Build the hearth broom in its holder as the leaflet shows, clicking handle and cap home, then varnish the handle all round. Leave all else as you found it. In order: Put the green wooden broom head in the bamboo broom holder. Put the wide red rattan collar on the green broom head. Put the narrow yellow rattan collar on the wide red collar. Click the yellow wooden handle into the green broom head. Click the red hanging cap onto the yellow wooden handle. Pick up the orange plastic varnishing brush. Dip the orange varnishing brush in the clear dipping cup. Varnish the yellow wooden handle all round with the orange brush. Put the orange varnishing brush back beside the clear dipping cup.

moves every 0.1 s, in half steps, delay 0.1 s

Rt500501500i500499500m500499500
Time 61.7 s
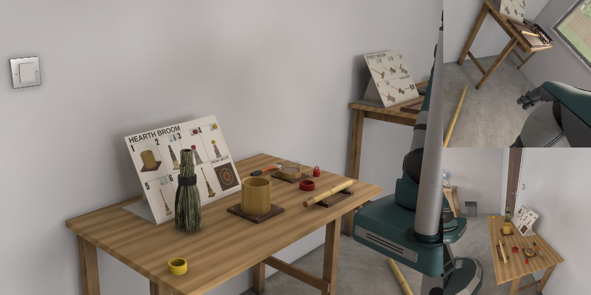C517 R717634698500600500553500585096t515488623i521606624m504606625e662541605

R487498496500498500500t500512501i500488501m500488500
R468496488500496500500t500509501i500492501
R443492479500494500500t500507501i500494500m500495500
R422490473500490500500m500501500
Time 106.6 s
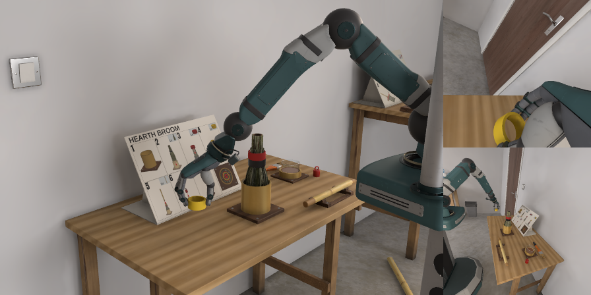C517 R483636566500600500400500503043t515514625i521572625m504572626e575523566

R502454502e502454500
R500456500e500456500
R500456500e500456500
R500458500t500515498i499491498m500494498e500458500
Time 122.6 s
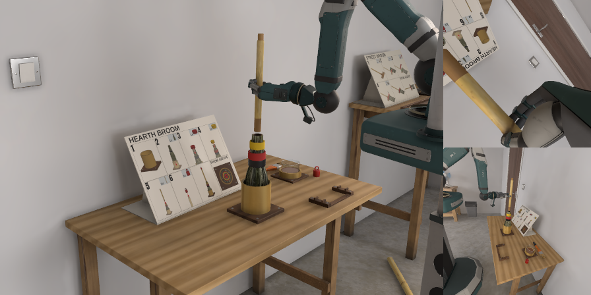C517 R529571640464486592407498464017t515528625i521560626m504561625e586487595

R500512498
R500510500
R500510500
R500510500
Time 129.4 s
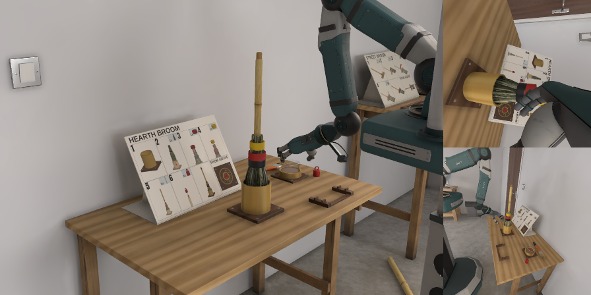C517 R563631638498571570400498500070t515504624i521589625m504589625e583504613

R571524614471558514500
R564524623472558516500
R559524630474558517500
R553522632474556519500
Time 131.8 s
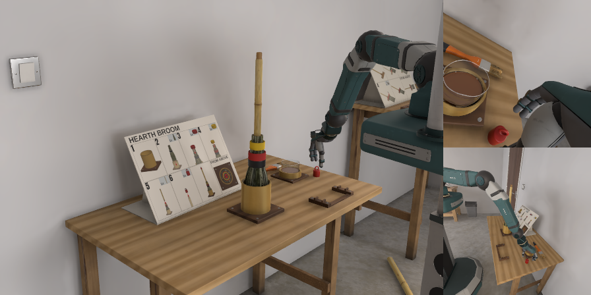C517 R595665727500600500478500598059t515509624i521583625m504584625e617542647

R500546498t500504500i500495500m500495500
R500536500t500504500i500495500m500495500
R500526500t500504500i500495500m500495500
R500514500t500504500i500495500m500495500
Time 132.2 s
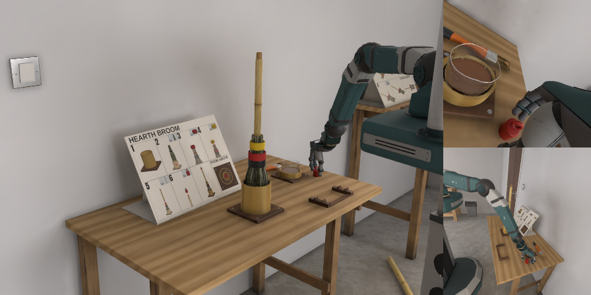C517 R595674727500600500478500598047t515514624i521576625m504576625e617552648

Rt500504500i500495500m500495500
Rt500504500i500495500m500495500
Rt500504500i500496500m500495500
Rt500505500i500496500m500495500
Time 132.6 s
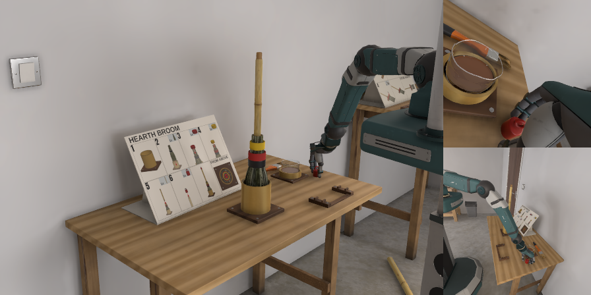C517 R595675727500600500478500598036t515519624i521569625m504570625e617553648

Rt500505500i500496500m500495500
Rt500505500i501496500m500495500
Rt500505500i501495500m500495500
Rt500505500i500495500m500495500
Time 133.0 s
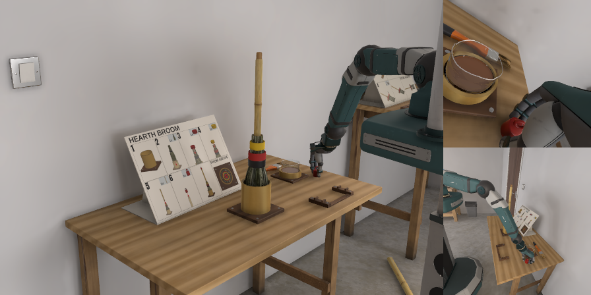C517 R595675727500600500478500598026t515524624i521565625m504564625e617553648

Rt500505500i500495500m500495500
Rt500501500i500499500m500499500
Rt500507498i500496499m500499499
Rt501514496i499493497m500497498
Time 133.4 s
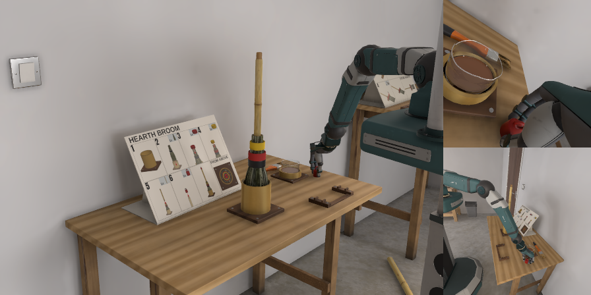C517 R595675727500600500478500598022t515526625i522563626m504562625e617553648

Rt501518495i499490496m500495498
R500496500t501516496
R500476500i499489497m501494498
R500450498t502516496
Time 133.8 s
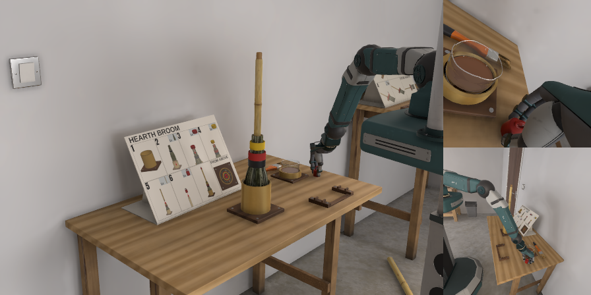C517 R595675727500600500478500598019t515528624i521562625m504562625e617552648

R491422489500498500500
R479404476500494498500
R465392460502488498500
R457386447501486496500
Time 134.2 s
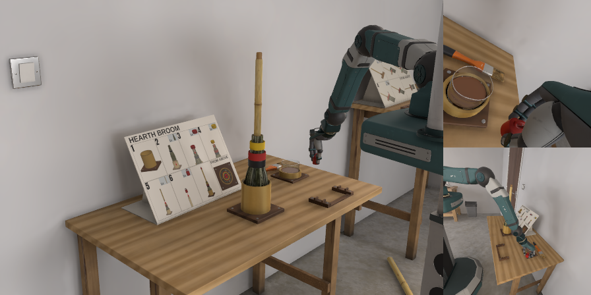C517 R591655723501600501474499597019t515527624i521562626m504561625e615532645

R450382440500484496500
R446382436500482496500
R443384435500482496500
R446384436500482496500
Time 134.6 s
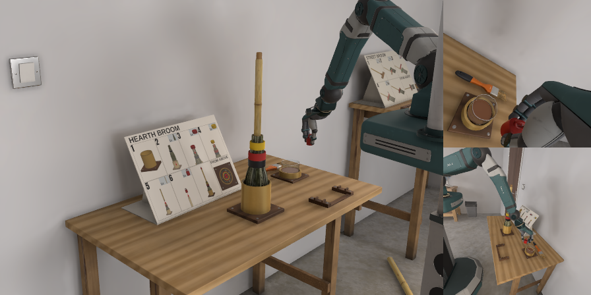C517 R583634712503600503464499593019t515527624i521562626m504561625e612513638

R444382439500482496500
R444382439500482496500
R446382438500482496500
R446380440500482496500
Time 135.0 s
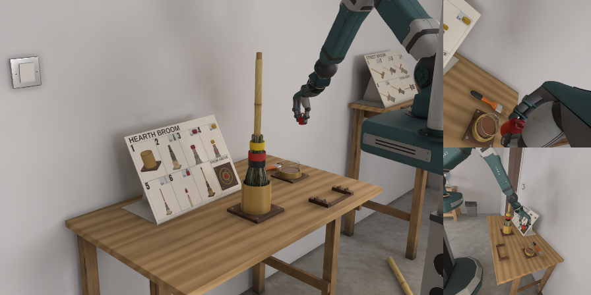C517 R571608698505600504451499587019t515527624i521562626m504561625e611489619

R446380440500482496500
R446382440500482496500
R444382439498482498500
R444382437498482498500
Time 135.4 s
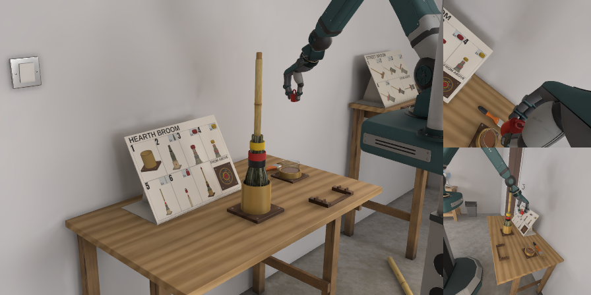C517 R561583686506600505440500580019t515527624i521562626m504561625e613477602

R443382435498482498500
R443386431498484500500
R440390427498484502500
R438394421498484502500
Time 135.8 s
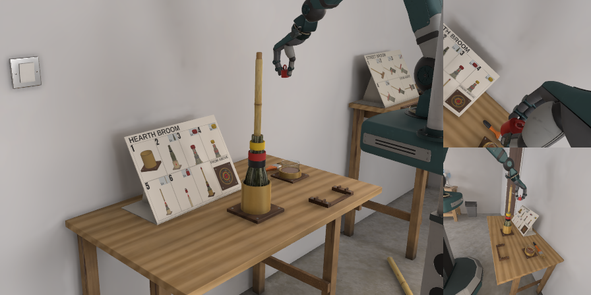C517 R550560672506600506431500572019t515527624i521562626m504561625e618469588

R435400417496484502500
R435410413494486503500
R437424415495488505500
R441438419495490505500
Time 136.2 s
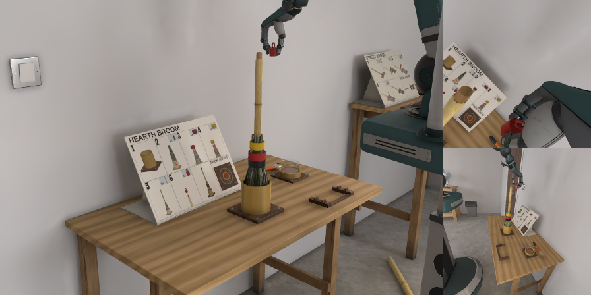C517 R538542656503600504424500565019t515527624i521562626m504561625e622466578

R448456426495490505500
R456472435495492505500
R466494452
R476510467496496502500
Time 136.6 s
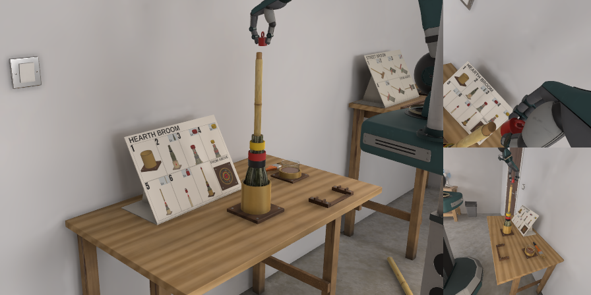C517 R530536643500600501421499561019t515527624i521562626m504561625e623466574

R486514484
R493506493
hold
hold
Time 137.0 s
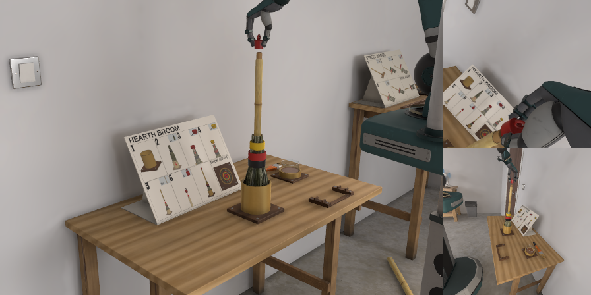C517 R528538641500600500420500560019t515527624i521562626m504561625e622466575

hold
R502504500
R504508500498502500500
R504512498
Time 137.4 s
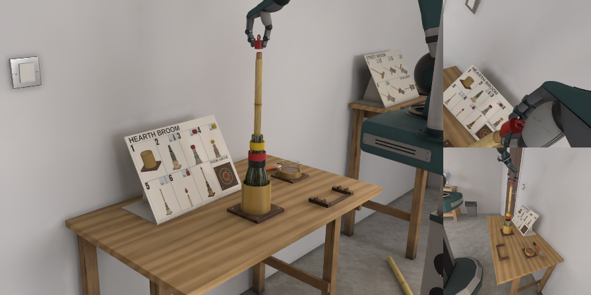C517 R528539641500600500420500561019t515527624i521562626m504561625e622466574

R502512500
R500512500
R500510500
R500510500
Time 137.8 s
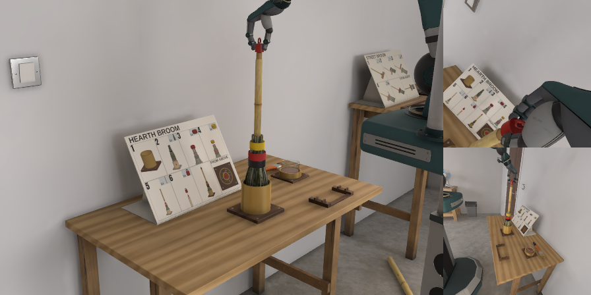C517 R528541641500600499421500561019t515527624i521562626m504561625e622466575

R500510500
R500510500
hold
hold
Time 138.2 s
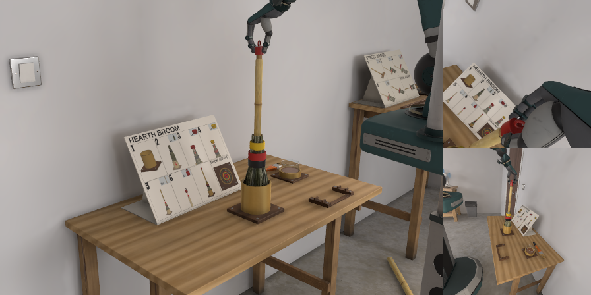C517 R528543641500600499421500561019t515527624i521562626m504561625e622466575

hold
R500508500t501519494i500487495m500493497
R500516500t502529489i499481492m500490495
R502518500t503530489i499480492m500489495
R502512500t504531488
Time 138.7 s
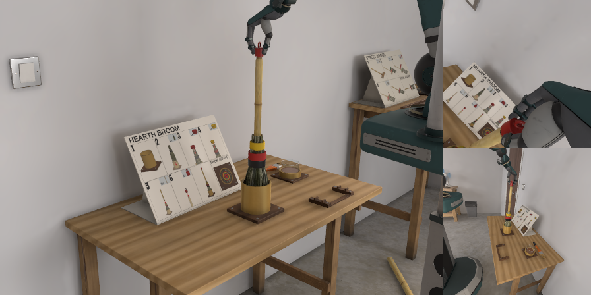C517 R528545640500600499421500561018t514528624i521561625m504561625e621466575

R500510502i499480492
R500510500
R500512500
R500516500
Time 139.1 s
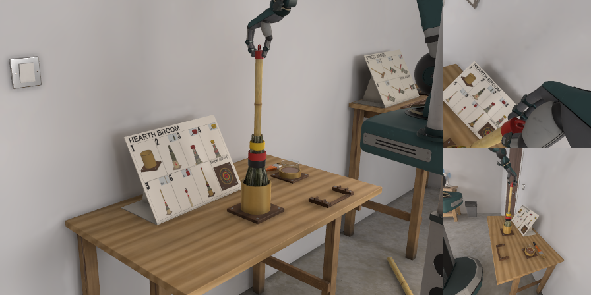C517 R529546641499600500421500561018t514528624i523561625m503561625e621466576

R500520500
R500520500
R500520500
hold
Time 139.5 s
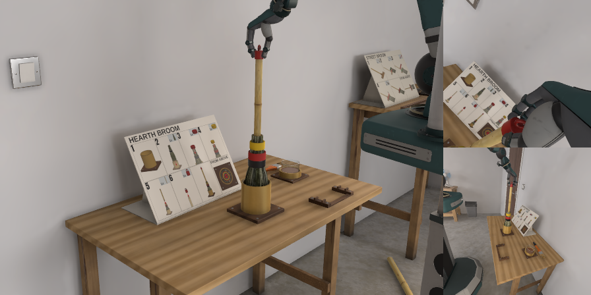C517 R529546641499600500421499561017t514529624i523561625m503561625e621466576

R500510500
R500500500
R500492500
R500486500
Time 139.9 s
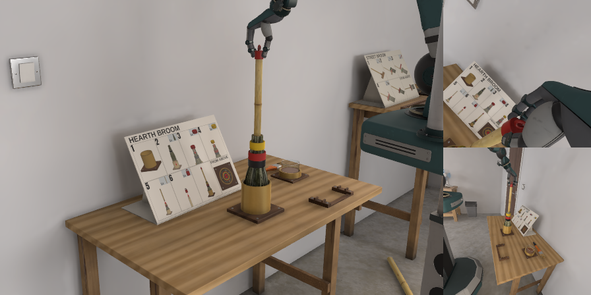C517 R528546641500600499421500561018t514528624i523561625m503561625e621466576

R502484500
hold
R500496500
hold
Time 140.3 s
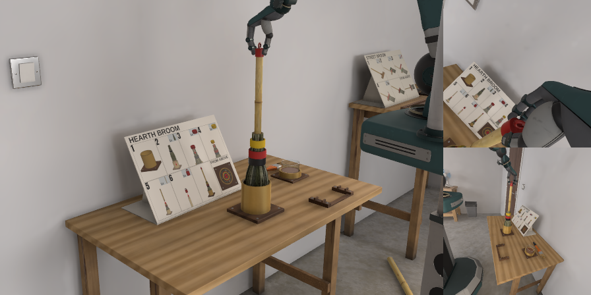C517 R529544641500600499421500561018t514528624i523561625m503561625e622466575

hold
R500504500
R500510500
R500512500
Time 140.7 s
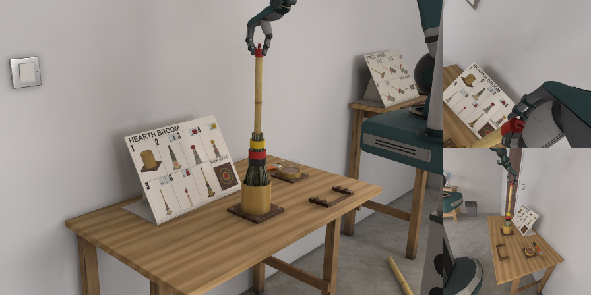C517 R528545641500600499421500561018t514528624i523561625m503561625e621466575

R500512500
R502506500
hold
hold
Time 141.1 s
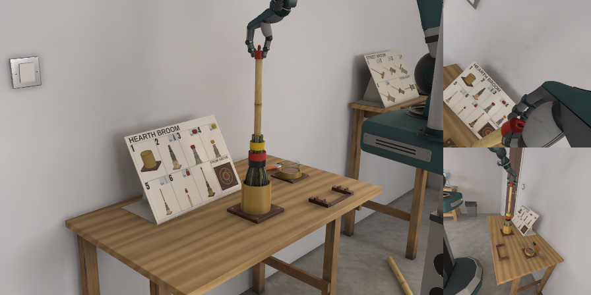C517 R529546641499600500421500561018t514528624i523561625m503561625e621466576

hold
Rt503524492i498485495m501492497
R500502500t501508498i499495498m500497499
R500498500t500499500i500501500m500501500
R500492500t500497500i500503500m500503500
R502474500t500496500i500505500m500505500
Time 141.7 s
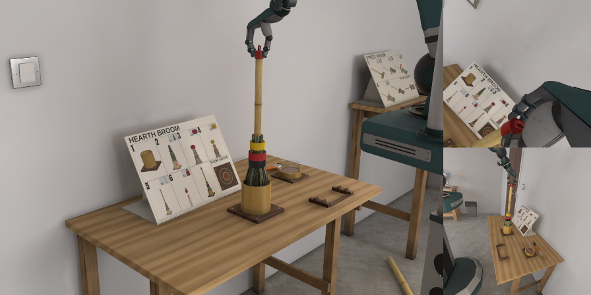C517 R528546641500600499421500561022t514526624i523563625m503562625e621466576

R500454500t501485500i500517500m500518500
R492432503498500498500t501481500i499521500
R479424509495500495500t501486500m501516500
R451442528491500489500t500494500
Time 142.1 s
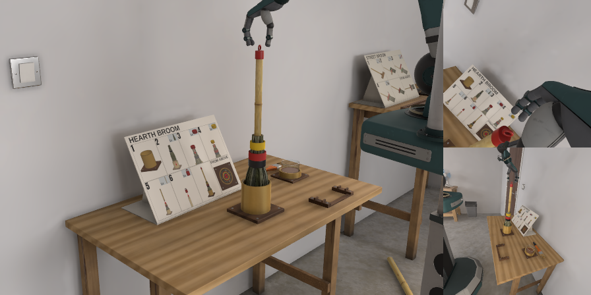C517 R528535641501600499421501561055t515511625i522581626m503579625e622466575

R426472550488502487500t500499500i499502500
R413508565491502489500t500501500
R420536567498500496500
R442562556504500503500
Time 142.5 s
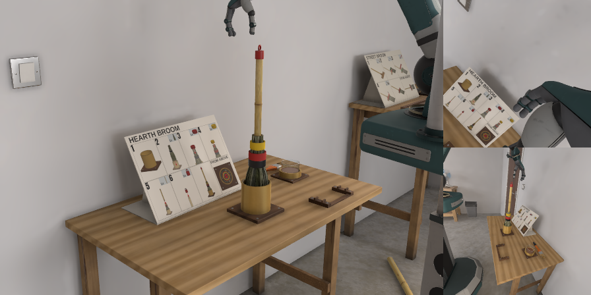C517 R511533653509599492422512561062t515508624i521585625m504585625e603475589

R465580541509500511500
R493588521512500515500
R512582502514500516500
R512568500512500515500
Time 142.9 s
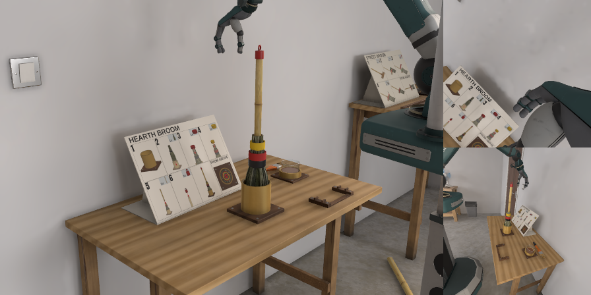C517 R507547658502600498421503561062t515508624i521585625m504585625e600477592

R503550506507502511500
R495532509
R497512504502500502500
hold
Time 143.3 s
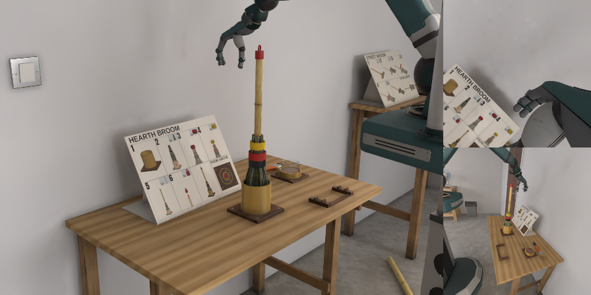C517 R507556659496600502422496562062t515508624i521585625m504585625e601477592

hold
B501500499
B505500491
B514500476
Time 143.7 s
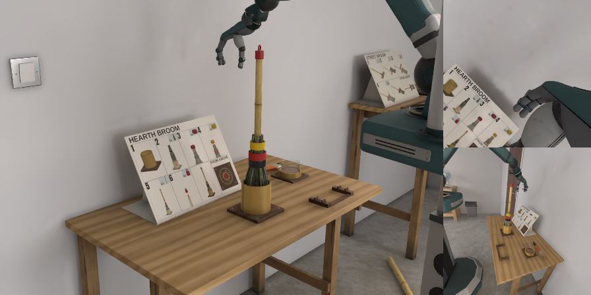C517 R508556660496600503422495562062t515508624i521585625m504585625e601477592

R502502504 B524499457
B532498442
R501502506 B538498433
B540498432
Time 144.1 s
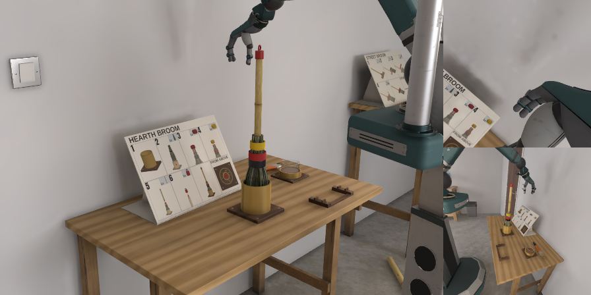C517 R517556686496600503430495572062t515508624i521585625m504585625e601477603

B539498432
B535498438
R502500500 B529498450
B520499467
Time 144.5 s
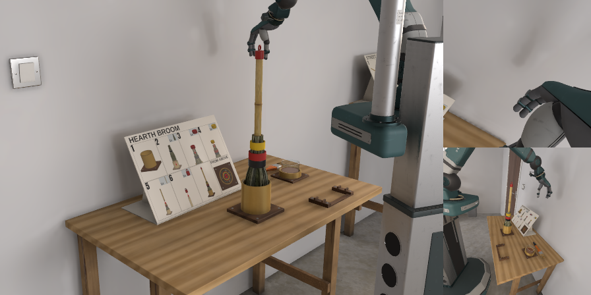C517 R536556720497600504445495583062t515508624i521585625m504585625e603477624

R500498496 B509500485
R497496494
hold
hold
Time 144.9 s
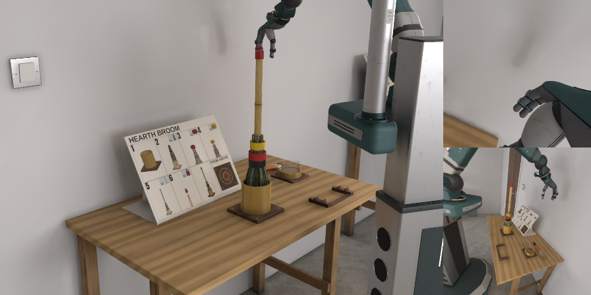C517 R541556727497600504448495585062t515508624i521585625m504585625e604477631

hold
hold
hold
hold
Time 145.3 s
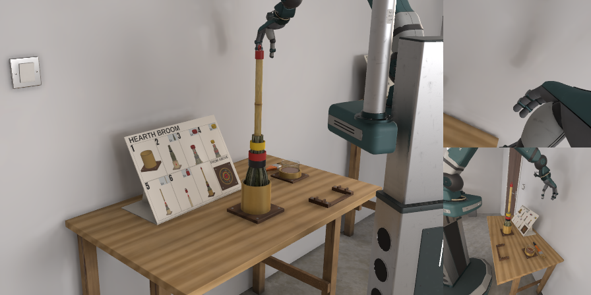C517 R541556727497600504448495585062t515508624i521585625m504585625e604477631

hold
R500522502
R500548504502500502500
R501574508504500501500
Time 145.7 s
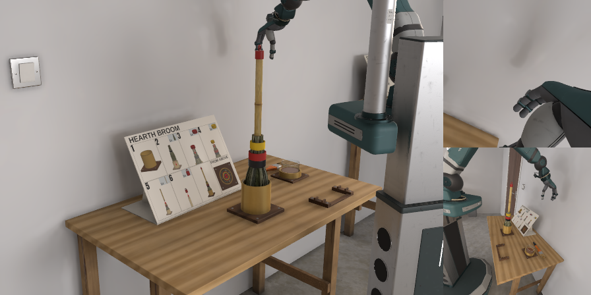C517 R541560727497600505448494585062t515508624i521585625m504585625e604478632

R503590510504502503500
R503602510504502503500
R503608512506502503500
R503610512506500503500
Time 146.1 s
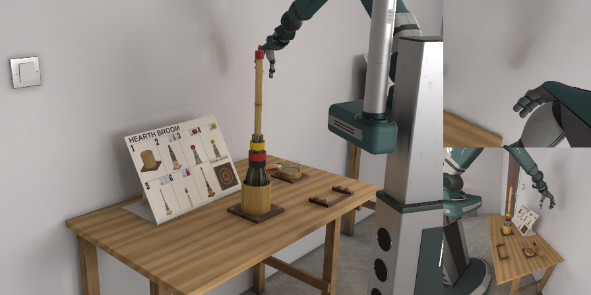C517 R541577729495600507449491586062t515508624i521585625m504585625e601481637

R503610512506500503500
R503610512506502503500
R503610510506502503500
R503610510506502503500
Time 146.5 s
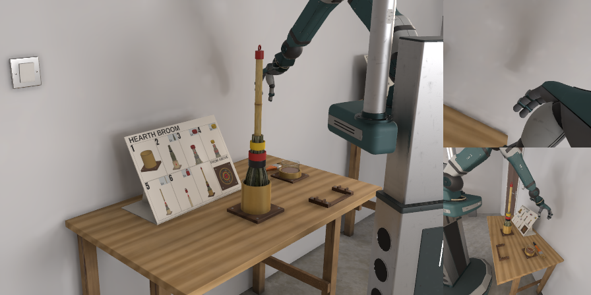C517 R541603732493599512450486586062t515508624i521585625m504585625e595494649

R501610510506500503500
R501610510506500503500
R503610512506502503500
R503608512507502505500
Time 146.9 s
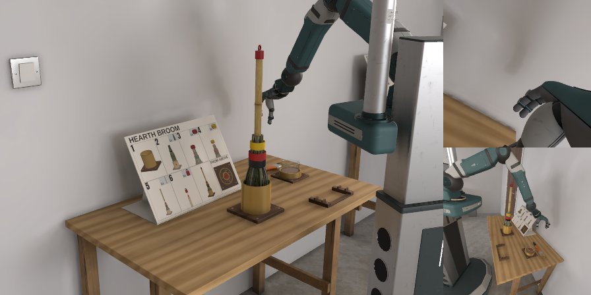C517 R541623734491598515451482585062t515508624i521585625m504585625e591504656

R503608512506502503500
R501604512506500503500
R501596510506500503500
R503584506
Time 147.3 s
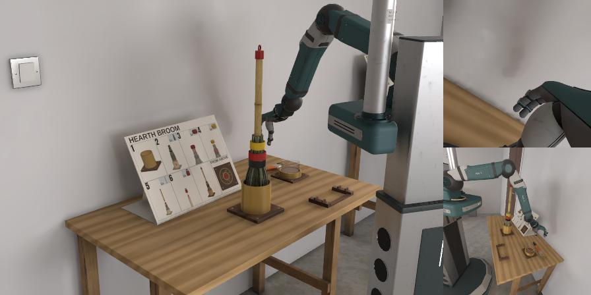C517 R542647737489597520452477585062t515508624i521585625m504585625e587527665

R502570504
R500554504
R500540502
R502522502
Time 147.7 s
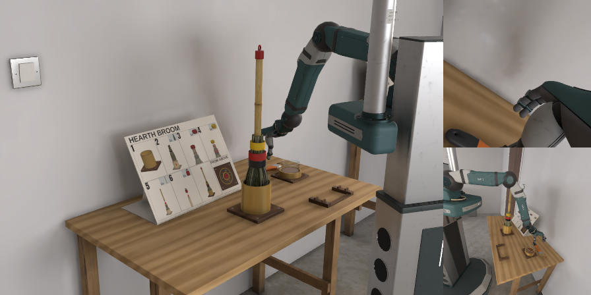C517 R542658738489597521452476585062t515508624i521585625m504585625e586536666

hold
hold
hold
R500520500500500502500
R498540500
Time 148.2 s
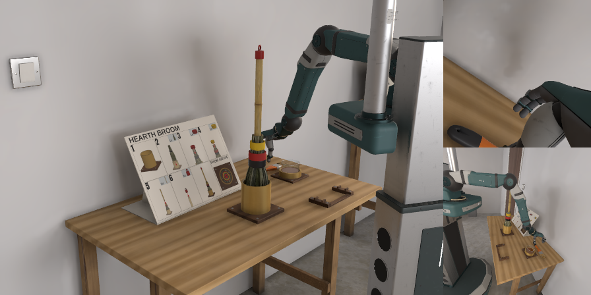C517 R542660738489597521452476585062t515508624i521585625m504585625e586539667

R500550500
R500546500
R500536500
R498526502
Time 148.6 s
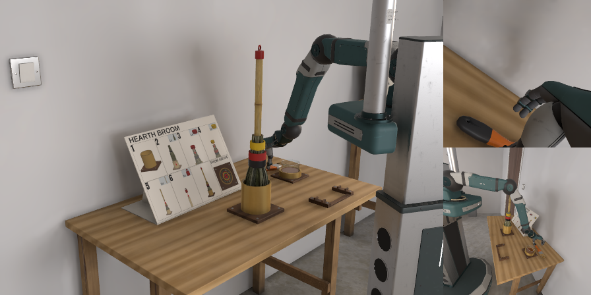C517 R542669738488597521453476585062t515508624i521585625m504585625e586547667

R493512509
R486504516
R478500521500498500500
R475502523
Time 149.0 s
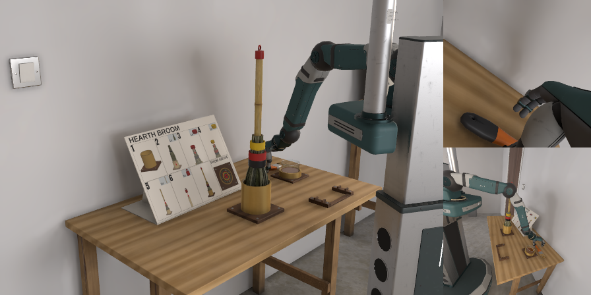C517 R540672739488597521452476585062t515508624i521585625m504585625e586552667

R482500518498498498500
R493500511496500499500
R509504505491502495500
R518506502485502492500
